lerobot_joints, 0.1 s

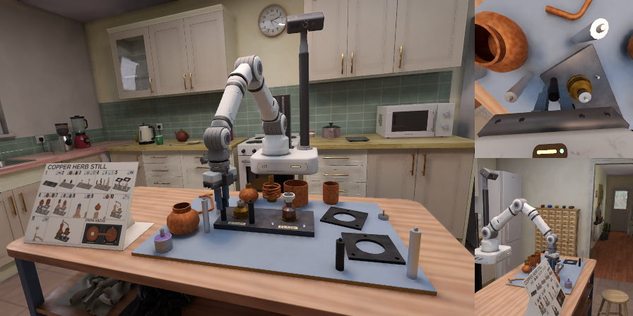R joints 9 47 89 0 44 -72, 658 -93 89, 0 0 -100, -90 44 0, 18. Torso joints 583. Base. Camera 1360 196 402, -93 -30 -20, -29 95 -7
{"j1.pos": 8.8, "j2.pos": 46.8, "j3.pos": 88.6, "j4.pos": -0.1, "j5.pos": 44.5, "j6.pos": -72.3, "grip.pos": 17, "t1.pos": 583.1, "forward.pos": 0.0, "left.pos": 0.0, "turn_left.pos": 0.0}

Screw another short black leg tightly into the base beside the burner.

{"j1.pos": 8.7, "j2.pos": 46.7, "j3.pos": 88.7, "j4.pos": -0.1, "j5.pos": 44.5, "j6.pos": -42.8, "grip.pos": 8, "t1.pos": 583.2, "forward.pos": -0.1, "left.pos": 0.0, "turn_left.pos": 0.0}
